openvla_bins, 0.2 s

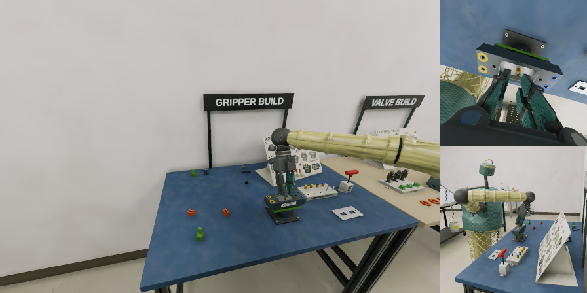R 285 191 632, 8 100 -2, 98 -7 18, 23. Base. Camera 559, 0 -92 -39

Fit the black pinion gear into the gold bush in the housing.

104 108 154 127 137 132 129 128 128 128
